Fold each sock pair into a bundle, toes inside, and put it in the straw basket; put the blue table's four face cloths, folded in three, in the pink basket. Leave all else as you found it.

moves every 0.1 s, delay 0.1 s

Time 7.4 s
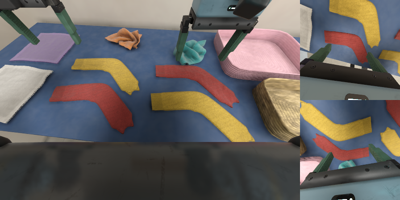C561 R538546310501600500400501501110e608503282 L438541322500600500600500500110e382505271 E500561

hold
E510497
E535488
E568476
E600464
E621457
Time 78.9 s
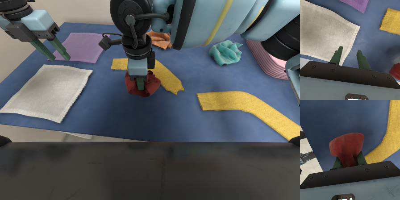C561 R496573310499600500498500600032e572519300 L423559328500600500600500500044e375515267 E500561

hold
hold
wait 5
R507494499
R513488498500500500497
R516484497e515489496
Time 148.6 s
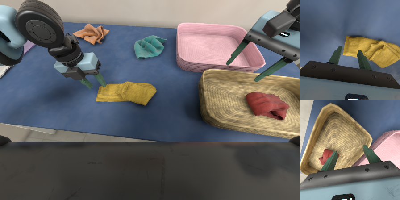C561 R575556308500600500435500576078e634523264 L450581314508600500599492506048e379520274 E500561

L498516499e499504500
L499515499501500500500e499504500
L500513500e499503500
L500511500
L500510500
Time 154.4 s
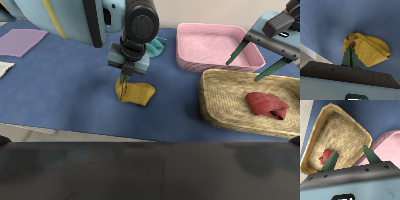C561 R575556308500600500435500576078e635523264 L479575313460592499592540500004e425506296 E500561

L517507499499502509500e535503504
L516508499500501509500e534502502
L516508499500501509500e534504501
L516510499499502509500e535503499
L516511498498502508500e536502497
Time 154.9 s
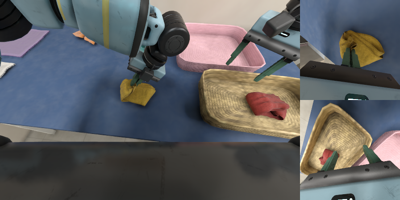C561 R575556308500600500435500576078e634523264 L488579313445584500584555497004e444508297 E500561

L514511498499502508500e533503496
L511512499499502507500
L507512499499501505500
L505511499
hold
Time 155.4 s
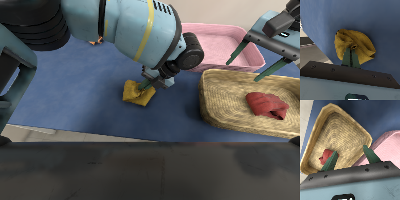C561 R575556308500600500435500576078e634523264 L494585312436576499576564493004e459512296 E500561

L501502500
hold
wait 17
L497499500500500500510
L495498500500500500517
L496497500
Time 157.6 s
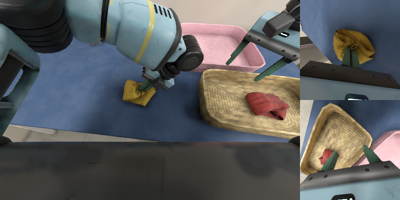C561 R575556308500600500435500576078e634523264 L494586312436577499576564493012e460513296 E500561

L499497500500500499504
L503497500500500497500
L508498500500500494500
L513498500500500491500
L517498501500500490500
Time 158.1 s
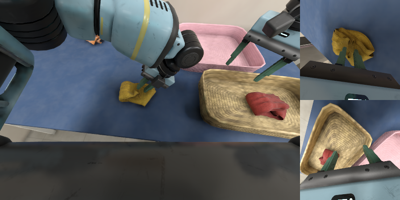C561 R575556308500600500435500576078e634523264 L495584312441581500580559493023e458511297 E500561

L516497501500500490500
L513496500501500490507
L508491500501499490500
L504486500501497491505e485487498
L502480500501497490500
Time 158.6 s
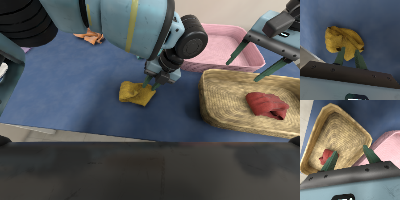C561 R575556308500600500435500576078e634523264 L502581312457590500590543495035e454510297 E500561

L502476499501497490505
L501476500501497491500
L500478500501497491500
L496482501501498492500
L491485502500500493503
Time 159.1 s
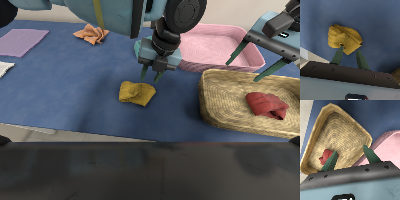C561 R575556308500600500435500576078e634523264 L502569312473596500596527500040e443503296 E500561

L482487504500500494500
L474487506500500494500
L466488507500500494500e458496492
L461490508500500494500e454497489
L456492509500500494500e450502487
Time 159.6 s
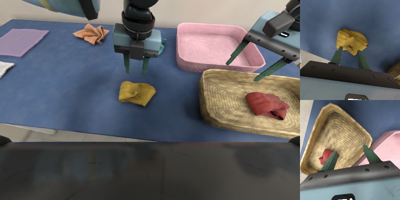C561 R575556308500600500435500576078e635523264 L489562315485599500599515500043e426501293 E500561

L456493509500500494503e453505486
L471496506
L490499502
hold
hold
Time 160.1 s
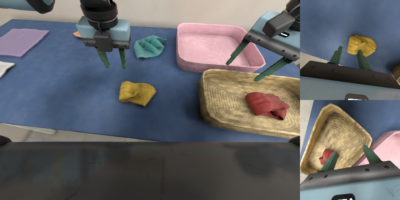C561 R575556308500600500435500576078e635523264 L475560318491600500600509500046e407502288 E500561

hold
hold
R482501501500505500509 L486498502500500499500
R464501502500509500516e481491523 L472497505500500498500
R455501502499511500500e476489527 L465497506500500497500
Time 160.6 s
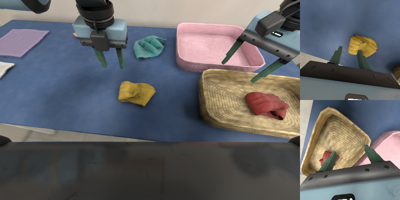C561 R570557309500600500439500579092e633523266 L470559319492600500600508500046e405503287 E500561

R456501502500511500506e473490527 L466497505500500497500
R458503502500511500500e471493527 L469497505500500497500
R458503503500510501507e471494525 L470497505500500498500
R458504502500510501500e470494523 L470498505500500498500
R458504502500511500503e468493522 L471498505500500497500
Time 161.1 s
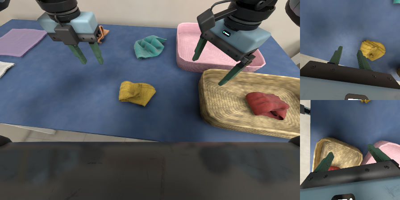C561 R547557310500600500456500590107e619518281 L453558321497600500600503500046e391506280 E500561

R458504501500510500500e465493521 L471499504
R458504501500509501500 L472500504500500499500
R458506501500509501500 L473500504
R458507501500509500500 L473500504
R458508501500509500500 L474500504
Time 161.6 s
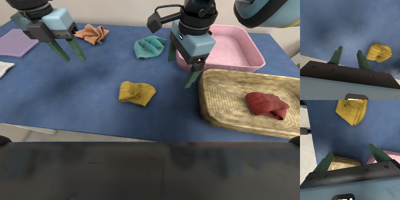C561 R524560311500600500473500596110e600515291 L438557324500600500600500500046e381510272 E500561

R459509500500509500500 L475500504
R459511500500509500500e463499510 L475500504e491503490
R459511501500509501500e463499508 L476500504e492501490
R459511501500509501500 L476500504
R459513500500509500500 L477500504
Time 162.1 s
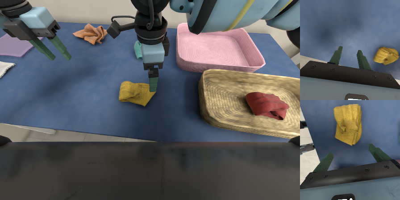C561 R502566312500600499490501600110e580515298 L425557326500600500600500500046e376512267 E500561

R459514500500509500500 L478501504
R462512500501508501500 L480501503
R477508500501505501500 L488500502
hold
R500500500
